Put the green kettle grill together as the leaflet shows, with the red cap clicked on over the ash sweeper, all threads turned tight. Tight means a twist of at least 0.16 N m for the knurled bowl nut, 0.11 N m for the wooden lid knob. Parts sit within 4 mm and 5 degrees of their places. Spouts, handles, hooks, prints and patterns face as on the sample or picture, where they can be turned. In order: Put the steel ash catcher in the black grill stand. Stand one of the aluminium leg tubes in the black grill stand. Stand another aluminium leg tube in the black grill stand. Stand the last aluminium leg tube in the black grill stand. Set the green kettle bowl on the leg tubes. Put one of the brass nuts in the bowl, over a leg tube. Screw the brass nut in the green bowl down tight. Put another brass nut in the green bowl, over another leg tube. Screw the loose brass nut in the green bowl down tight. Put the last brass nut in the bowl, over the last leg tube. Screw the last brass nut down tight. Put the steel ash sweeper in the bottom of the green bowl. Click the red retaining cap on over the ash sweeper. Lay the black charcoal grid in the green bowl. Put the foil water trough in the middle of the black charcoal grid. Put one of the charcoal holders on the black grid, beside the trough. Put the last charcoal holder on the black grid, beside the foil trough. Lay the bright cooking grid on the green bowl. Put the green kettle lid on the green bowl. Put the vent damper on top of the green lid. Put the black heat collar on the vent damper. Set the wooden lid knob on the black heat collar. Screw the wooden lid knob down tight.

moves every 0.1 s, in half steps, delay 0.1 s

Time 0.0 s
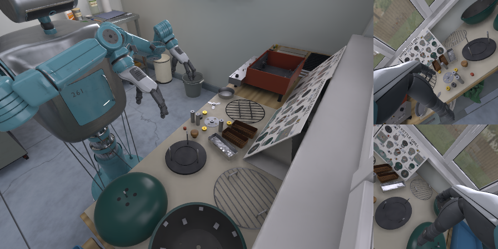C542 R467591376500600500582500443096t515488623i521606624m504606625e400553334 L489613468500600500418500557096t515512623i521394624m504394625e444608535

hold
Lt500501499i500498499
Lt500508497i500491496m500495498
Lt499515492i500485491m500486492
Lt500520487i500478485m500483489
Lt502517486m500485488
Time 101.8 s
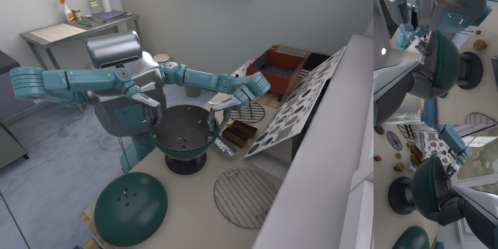C542 R460627392505583445598485487000t514540623i522553625m505554625e375569383 L523627382478583448597516484000t513460624i522446625m504446626e544624458

R495504503e496498499 L497506505
R492504502e494498499 L494506501
R491504498e491500496 L493506497
R492504494e490502494 L494506493
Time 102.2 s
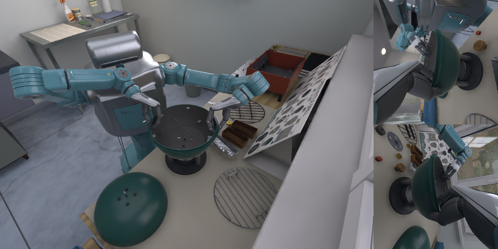C542 R460627392505583445598485487000t514540623i522553625m505554625e374568383 L522627383478583448597516484000t513460624i522447625m504446626e544624459

R496504491e495502497 L498506490
R500504492e500502498 L502506491
R503504493e502502498 L505506493
R505504495e504500499 L507506496
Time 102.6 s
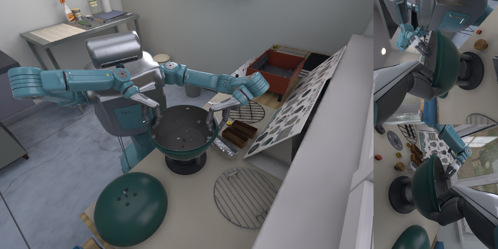C542 R459626391505583445598485487000t514540623i522553625m505554625e373569382 L522627382478583448597516484000t513460624i522447625m504446626e544624458

R506504499e504498501 L506506499500498500500
R501498504e502498502 L503498503
R498498509t503522491i498488495m501488493e500498502 L499496506
Re498496502
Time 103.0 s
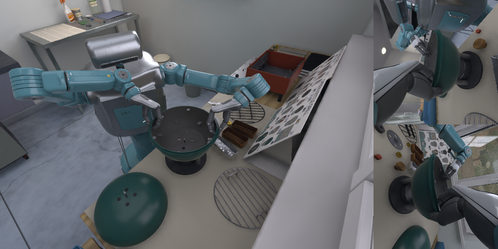C542 R460627391505583445598485487000t514540623i522553625m506554625e374569382 L523628382478583448597516484000t514460624i522447625m504446626e544625458

L499498504
Rm498490495
R498498502
hold
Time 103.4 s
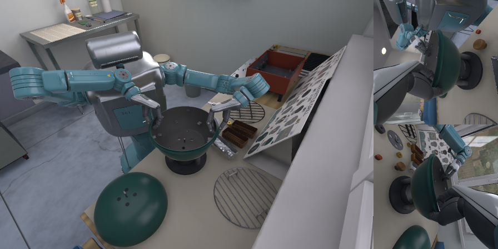C542 R460627391505583445598485487000t515540624i522553625m508554624e374569383 L522628382478583448597516484000t514460624i522447625m504446626e544625459

hold
R498500502 L500500500
R498504502 L500504500
R498510502 L500510500
R500512502 L500512502
R500510502 L500508502
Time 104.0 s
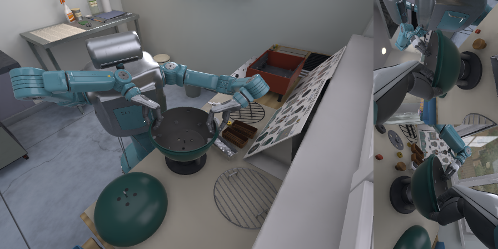C542 R460629391505583445598485486000t515540624i522553625m508554624e375570382 L522630382478583448597516484000t514460624i522447625m504446626e544626459

R500508500500500500500t501517494i499491497m498492496 L500506502500500500500t502480492i499510496m501512494
Rt501506498i500497499m499497499 Lt501493498i500503499m501504499
Rt501500500i500501500m500501500 Lt500501500i500499500m500499500
Rt501499500i500501500m501501500 Li499499500
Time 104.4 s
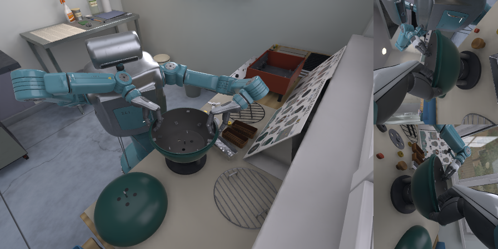C542 R460630391505583445598485487000t514539624i522554625m507555625e375570382 L522630382477582448597517484000t513461625i523446625m504445627e544626460

Rt501499500i499502500m501502500 Lt501501500i499498500m499498500
Rt500498500i500502500m500502500 Lt501502500i500498500m499498500
Rt500494500i500506500m500506500 L500502500t501506500i500494500m500494500
Rt500488500i501511500m500511500 Lt501511500i501487500m501489499
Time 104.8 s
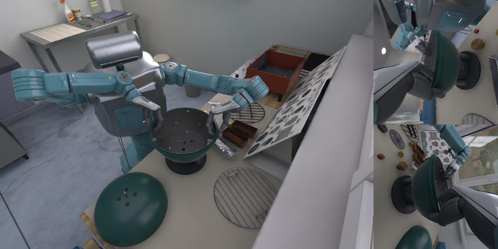C542 R460630391505583445598485487004t515537624i522556625m508557625e375570382 L522631382478583448597517484004t514463625i522443625m503443627e544626460

Rt500487500i501514500m499513500 Lt501514500i501485500m502486499
Ri501510500 Li501490500m502490499
hold
Lm501499500
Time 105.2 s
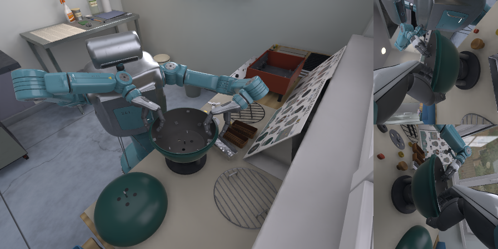C542 R460630391505583445598485486030t515525624i523569625m507569625e375570382 L522631382478583448597516484031t515476625i524429625m505430625e544626460

hold
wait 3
R500492500 L500492500
R498482500 L500482500
R498466498 L500464500
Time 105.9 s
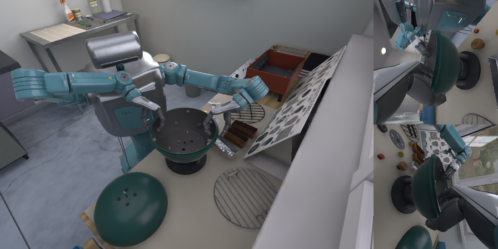C542 R460630391505583445598485486033t515523624i523571625m507571625e375570382 L522630382478583448597516484034t515478625i524428625m506429625e544626460

R497454497502500500500 L499450504502496500500
R487450487506500499500e459488501 L496430511504488499500
R474452475512498499500e441498493 L494416520507478496500
R450462460522498499500e413518479 L490408529511464495500
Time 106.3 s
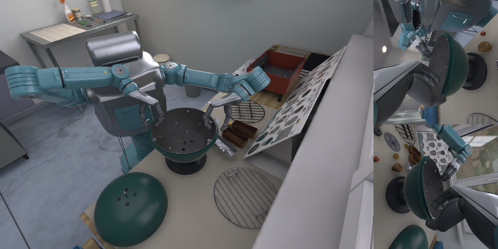C542 R458620389505585447598485486033t515523624i523571625m507571625e367568382 L522618384481584449598516490034t515478625i524428625m506429625e544619458

R431474450531500499500e393536471 L490408535514454497500
R414488446536500498500 L490410539516452498500
R406498448538500497500 L490416539516454498500
R403508450536500498500 L490424535515460501500
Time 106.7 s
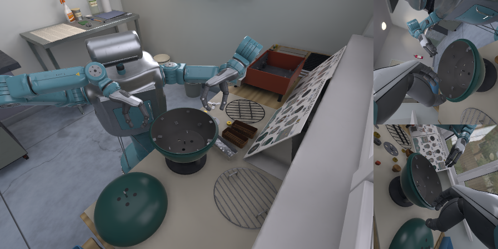C542 R445616381507593465598487484033t515523624i523571625m507571625e349574378 L521601390497588453597513518034t515478625i524428625m506429625e545611462

R407510453534500496500 L491432531511466502500
R415512458528500498500e412558512 L495448524509476502500e493462506
R424512464524500499500e432544517 L498466517504484501500
R442508472516500500500 L498482511502492502500
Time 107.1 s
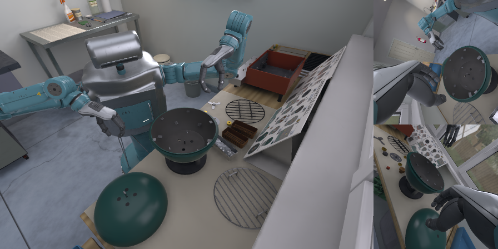C542 R424618372510599490598489481033t515523624i523571625m507571625e324591378 L520586397508592462589511544034t515478625i524428625m506429625e544600463

R459506481511500502500
R477504489506500501500
R490502494
R498500498
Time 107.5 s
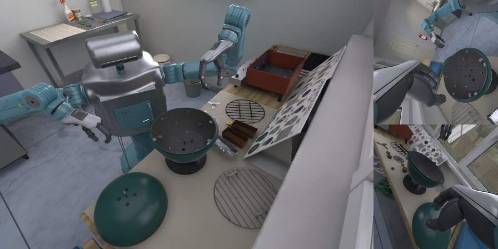C542 R416619369510599498598490481033t515523624i523571625m507571625e319595380 L519585398508593463588511546034t515478625i524428625m506429625e544600464

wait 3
R500502500
hold
Re498494502 L502502500e501496504
Le501494506
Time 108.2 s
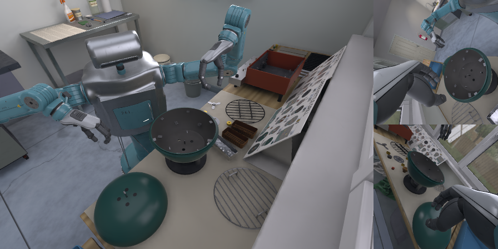C542 R416620369510599498598490481033t515523624i523571625m507571625e319595380 L519585398508592463588511546034t515478625i524428625m506429625e544600463

Re497486505 L500500500e501490512
R500504498e495482507 Le501490514
Re496478509 L498500500e500486518
Re495480507 Le502490518
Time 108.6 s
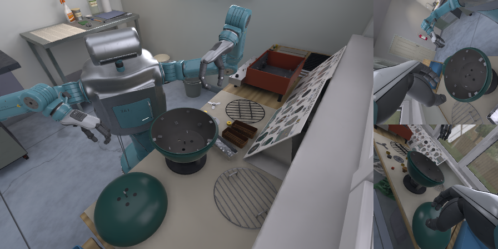C542 R416619369510599498598490481033t515523624i523571625m507571625e318591382 L519585398508592463588511546034t515478625i524428625m506429625e544598467

Re497478507 Le501484520
Re498478509 Le499480523
Re498474509 Le499478523
Re498472509 Le499480523
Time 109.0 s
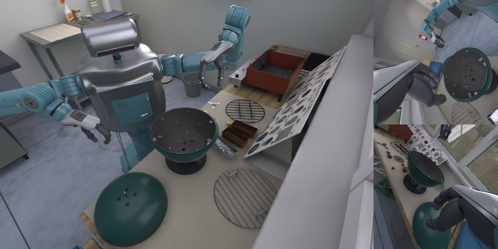C542 R416620368510599498598490481033t515523624i523571625m507571625e318588383 L520585398508592463588511546034t515478625i524428625m506429625e544595470

R502502498e498470509 Le498476525
Re498468509 Le498474527
Re498466509 Le498472525
Re500468508 Le497474523
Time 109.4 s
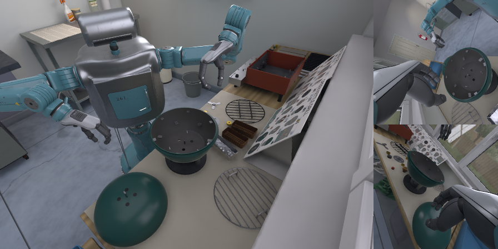C542 R416620368510599498598490481033t515523624i523571625m507571625e317580385 L519585398508592463588511546034t515478625i524428625m506429625e543589477

Re500470508 Le497472523
Re500472508 Le497474521
Re502470508 Le497472521
R500500500e502470508 Le497470521
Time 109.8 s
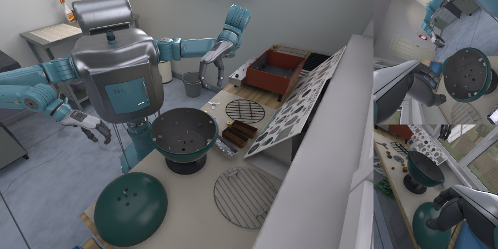C542 R416620368510600498598490481033t515523624i523571625m507571625e317574387 L519585398508593463588511546034t515478625i524428625m506429625e543583482

Re503470505 Le496472519
Re503472505 L500500500e496472517
Re503470505 Le496470517
R500498500e503470505 Le496470517
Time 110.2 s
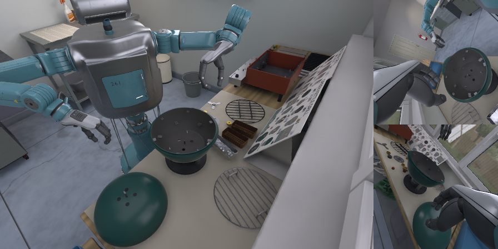C542 R416620368510600498598490481033t515523624i523571625m507571625e318567388 L520585398508593463588511546034t515478625i524428625m506429625e542577486

Re505472505 Le495470515
Re505472505 Le495470515
Re505476503 L500498500e497474513
Re503480503 Le498480509
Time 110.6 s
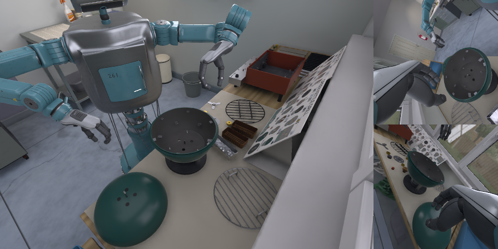C542 R416619368510599498598490481033t515523624i523571625m507571625e319562389 L520585398508592463588511546034t515478625i524428625m506429625e541571489

Re502486502 L500498500e497484507
R500496500e502486502 Le497486507
Re500490502 Le499490504
Re500494502 Le498492502
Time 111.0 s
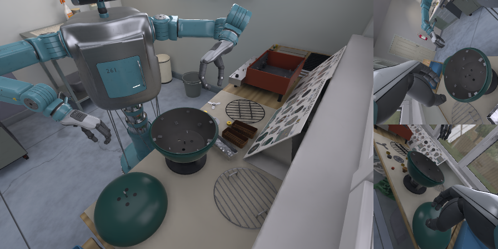C542 R416620368510599498598490481033t515523624i523571625m507571625e319559389 L520585398508593463588511546034t515478625i524428625m506429625e541569490

hold
hold
hold
hold
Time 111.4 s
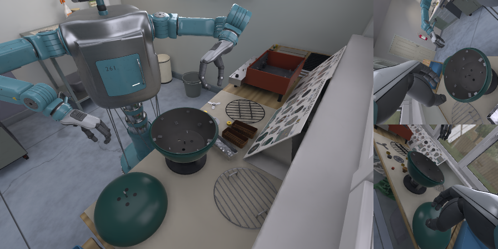C542 R416620369510599498598490481033t515523624i523571625m507571625e319559389 L520585398508593463588511546034t515478625i524428625m506429625e541568490

L500508508502494500500t500502500i500499500m500498500
L502522518504488499500i500498500
L505546532506478501500
L506566544509466504500
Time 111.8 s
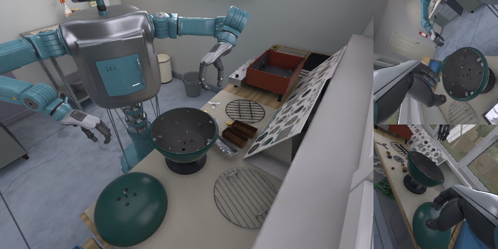C542 R416619369510599498598490481033t515523624i523571625m507571625e319559390 L520590402511593466584510554038t515480625i524427625m506427625e541569496

L506578552512454506500
L507582556512448508500
L506582554512446508500
L506580552512444509500
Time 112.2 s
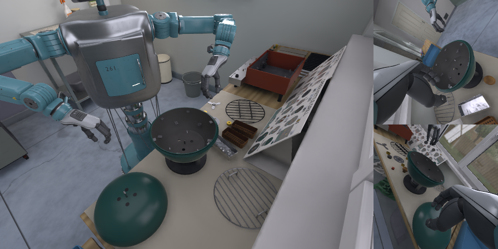C542 R416619369510599498598490481033t515523624i523571625m507571625e319559390 L522607413517596479559507581038t515480625i524426625m506427625e541568512

L505578550511442512500
L504578546509442512500
L502578543507442513500
L498580537507444515500
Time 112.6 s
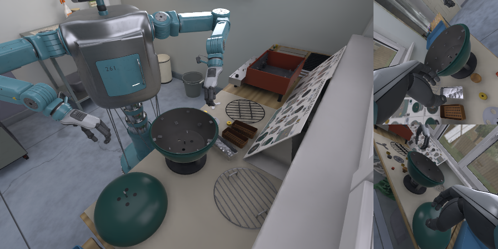C542 R416619369510599498598490481033t515523624i523571625m507571625e319559390 L523622423515598491526504597038t515480625i524426625m506427625e539567519

L492582528506444515500
L486586522503446514500
L480584511501452512500
L476580503501458512500
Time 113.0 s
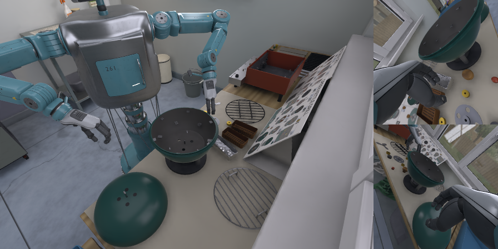C542 R416619369510599498598490481033t515523624i523571625m507571625e319559390 L519642429505600500483501599038t515480625i524426625m506427625e539571518

L477568499500466508500
L479554497499474506500
L487536497501484504500e501522477
L493520497500492502500
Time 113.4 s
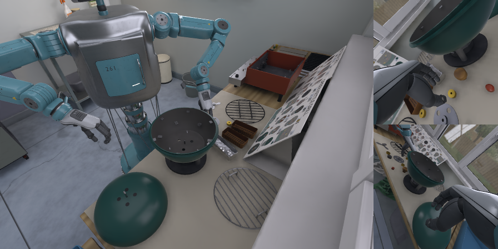C542 R416619369510599498598490481033t515523624i523571625m507571625e319559390 L515653429500600500465500594038t515480625i524426625m506427625e539578513

hold
L498502500
hold
hold
hold
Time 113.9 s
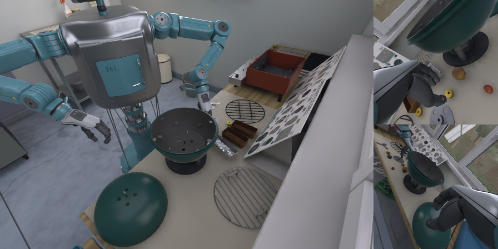C542 R416619369510599498598490481033t515523624i523571625m507571625e319559390 L515655429500600500463500593038t515480625i524426625m506427625e539579511

L500510500
L500522500
L500538500
L500548500
L500550500
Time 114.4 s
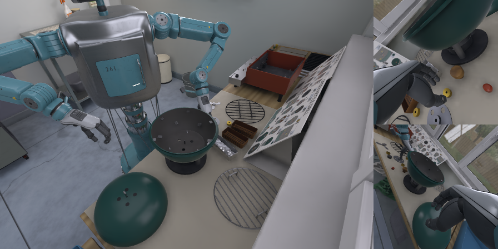C542 R416619369510599498598490481033t515523624i523571625m507571625e319559390 L515660429500600500463500593038t515480625i524426625m506427625e539583510

L500544500
L500530500
L500516500
hold
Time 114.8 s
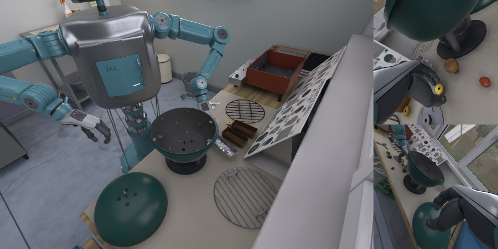C542 R416619369510599498598490481033t515523624i523571625m507571625e319559390 L515668429500600500463500593038t515480625i524426625m506427625e538586508

hold
L500500500t501496500i500502500m500503500
Lt501493500i500504500m500505500
Li500504500m500505500
Lt500494500i500504500m500505500
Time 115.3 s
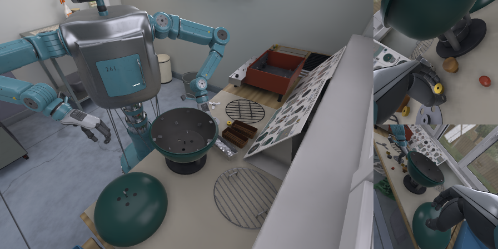C542 R416619369510599498598490481033t515523624i523571625m507571625e319559390 L515669429500600500463500593031t515475625i524429625m506430626e538586508

Lt500495500i500504500m500505500
Lt500495500i500504500m500505500
Lt500495500i500504500m500505500
Lt500500499i500504500m500501499
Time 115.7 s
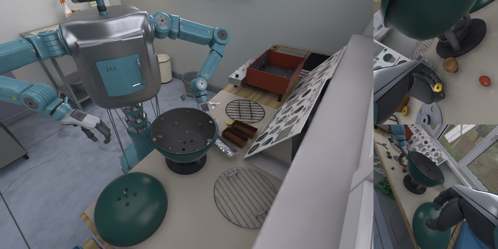C542 R416619369510599498598490481033t515523624i523571625m507571625e319559390 L515669429500600500463500593021t516470625i524433625m506435626e538586508

Lt500498499i500499500m500502499
Lt500490497i500502499m500504498
Lt501482495i499505498m500508497
Lt502479493i499509497m500510496
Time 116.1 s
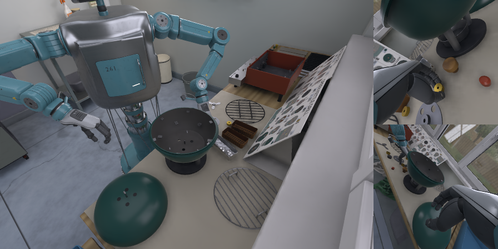C542 R416619369510599498598490481033t515523624i523571625m507571625e319559390 L515669429500600500463500593019t516470624i524434625m506436625e538586508

hold
Lt501482494i499509498
hold
Lt501485495i498508498m500509497
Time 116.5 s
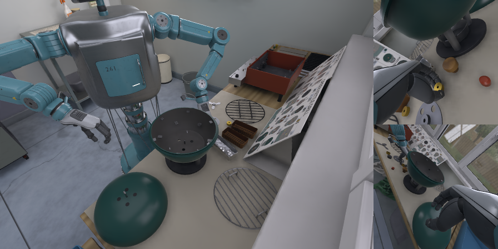C542 R416619369510599498598490481033t515523624i523571625m507571625e319559390 L515669429500600500463500593017t516467624i524435625m506436625e538586508

hold
hold
L500492500
L500482500
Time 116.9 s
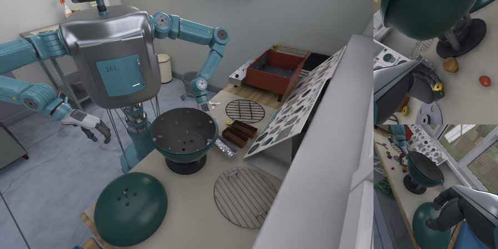C542 R416619369510599498598490481033t515523624i523571625m507571625e319559390 L515669429500600500463500593017t516468624i524435625m507436626e538586508

L502460500500496500500
L504436501500492500500
L506412501500486500500t501483495
L508396498500480500500i499509497m499510496
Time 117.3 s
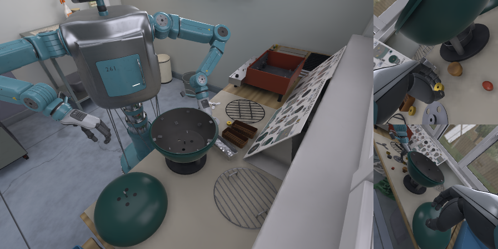C542 R416619369510599498598490481033t515523624i523571625m507571625e319559390 L515658429500600500459500591017t516468624i523435625m507436626e539581511

L505390495500474500500t502482494
L500388490500472500500
L494390481500470500500e507484466
L485396471500468500500
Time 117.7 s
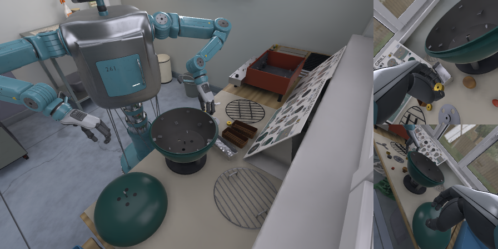C542 R416619369510599498598490481033t515523624i523571625m507571625e319559390 L516635427500600500443500582017t516468624i524435625m506437625e540576509

L470410458500466500500
L457428446502464500500
L446458434502464500500
L439490430500464500500e461520357
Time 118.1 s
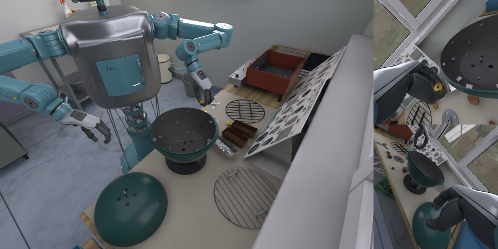C542 R416619369510600498598490481033t515523624i523571625m507571625e319559389 L509618418500600500424500566017t516468624i524435625m506437625e538580485

L441526438500468500500e458504380
L449550448500472498500e460494405
L461564464500478498500e466496432
L471566474500484500500e472500451
